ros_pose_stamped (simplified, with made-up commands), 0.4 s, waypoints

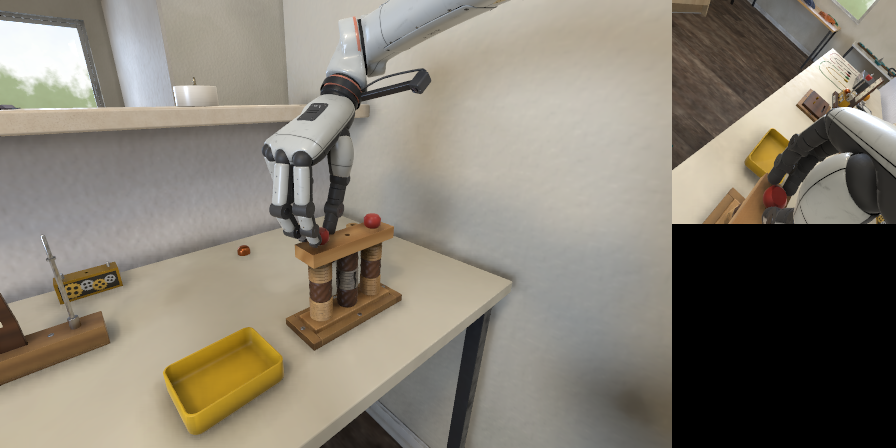R 549 7 182, 0 0 -100, -16 99 0, 25, tips 21 41 177, 35 88 179, 9 87 178, -14 61 79, -31 60 72. Base. Camera 186 276 360, 72 -60 -36, -65 -76 -1
pose: {position: {x: 0.5486, y: 0.0069, z: 0.1824}, orientation: {x: -0.083, y: 0.997, z: 0.001, w: 0.001}}
gripper: {position: 0.0245}
thumb: {thumb_x: 0.0211, thumb_y: 0.0414, thumb_z: 0.1773}
index: {index_x: 0.0348, index_y: 0.0880, index_z: 0.1785}
middle: {middle_x: 0.0089, middle_y: 0.0866, middle_z: 0.1781}
ring: {ring_x: -0.0142, ring_y: 0.0613, ring_z: 0.0793}
little: {little_x: -0.0312, little_y: 0.0597, little_z: 0.0724}
base: {forward: 0.0000, left: 0.0000, turn_left: 0.000}

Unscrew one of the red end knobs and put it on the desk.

pose: {position: {x: 0.5466, y: 0.0071, z: 0.1825}, orientation: {x: 0.263, y: 0.965, z: 0.002, w: 0.002}}
gripper: {position: 0.0342}
thumb: {thumb_x: 0.0222, thumb_y: 0.0374, thumb_z: 0.1771}
index: {index_x: 0.0338, index_y: 0.0939, index_z: 0.1785}
middle: {middle_x: 0.0089, middle_y: 0.0926, middle_z: 0.1781}
ring: {ring_x: -0.0142, ring_y: 0.0580, ring_z: 0.0877}
little: {little_x: -0.0313, little_y: 0.0575, little_z: 0.0778}
